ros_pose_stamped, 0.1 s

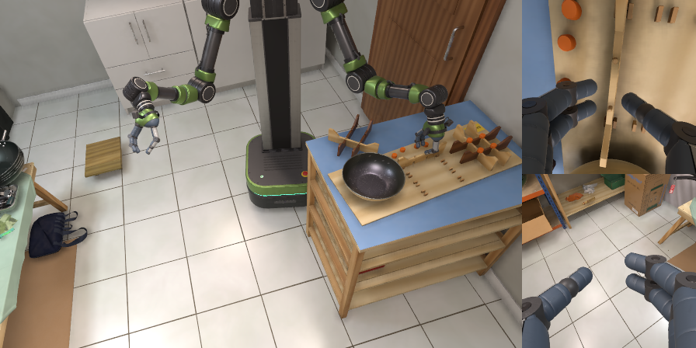R 645 -525 267, 79 -20 -57, -25 -97 0, 32, tips 0 -25 146, 12 24 147, -12 24 147. L 564 575 93, -12 -4 -99, 93 34 -13, 24, tips 0 21 146, 12 -20 147, -12 -19 147. Base. Camera 1598 -10 1206, -65 -6 -76, 1 100 -8
right_pose: {position: {x: 0.6448, y: -0.5249, z: 0.2675}, orientation: {x: 0.880, y: -0.110, z: 0.458, w: 0.057}}
right_gripper: {position: 0.0318}
right_thumb: {thumb_x: 0.0000, thumb_y: -0.0252, thumb_z: 0.1457}
right_index: {index_x: 0.0115, index_y: 0.0237, index_z: 0.1467}
right_middle: {middle_x: -0.0115, middle_y: 0.0238, middle_z: 0.1469}
left_pose: {position: {x: 0.5635, y: 0.5748, z: 0.0931}, orientation: {x: -0.571, y: -0.818, z: 0.053, w: 0.038}}
left_gripper: {position: 0.0238}
left_thumb: {thumb_x: 0.0000, thumb_y: 0.0212, thumb_z: 0.1458}
left_index: {index_x: 0.0115, index_y: -0.0200, index_z: 0.1467}
left_middle: {middle_x: -0.0115, middle_y: -0.0195, middle_z: 0.1466}
base: {forward: 0.0000, left: 0.0000, turn_left: 0.000}

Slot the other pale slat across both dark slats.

right_pose: {position: {x: 0.6449, y: -0.5247, z: 0.2676}, orientation: {x: 0.880, y: -0.110, z: 0.458, w: 0.057}}
right_gripper: {position: 0.0321}
right_thumb: {thumb_x: 0.0000, thumb_y: -0.0247, thumb_z: 0.1462}
right_index: {index_x: 0.0115, index_y: 0.0241, index_z: 0.1470}
right_middle: {middle_x: -0.0115, middle_y: 0.0241, middle_z: 0.1470}
left_pose: {position: {x: 0.5637, y: 0.5744, z: 0.0620}, orientation: {x: -0.571, y: -0.818, z: 0.053, w: 0.038}}
left_gripper: {position: 0.0240}
left_thumb: {thumb_x: 0.0000, thumb_y: 0.0211, thumb_z: 0.1459}
left_index: {index_x: 0.0115, index_y: -0.0196, index_z: 0.1463}
left_middle: {middle_x: -0.0115, middle_y: -0.0198, middle_z: 0.1462}
base: {forward: 0.0001, left: 0.0000, turn_left: 0.000}
